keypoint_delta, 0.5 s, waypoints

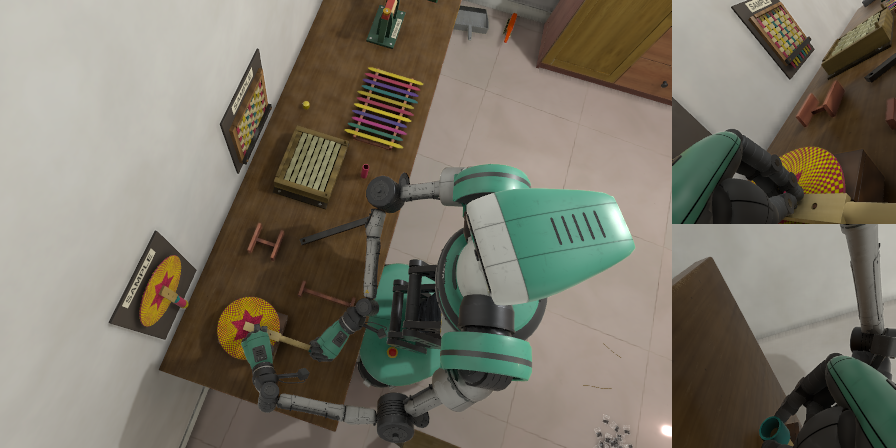R 9 1357 94, -63 78 -4, -34 -32 -88, 9, tips 16 29 124, 16 60 126, 7 45 62, -10 43 56, -22 42 51. L -148 1345 140, -13 91 40, 27 43 -86, 0, tips 17 -50 122, 25 -54 126, 6 -48 123, -10 -43 56, -22 -42 51. Base. Camera 1413, 5 94 34, 100 -5 0

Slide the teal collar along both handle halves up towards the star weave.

R497499497498498492504503507t503530488i506471487m500499501r500500500l501499501 L500506501501500499501501499t500489495i497509496m499506497r500501501l500500500 B500500500
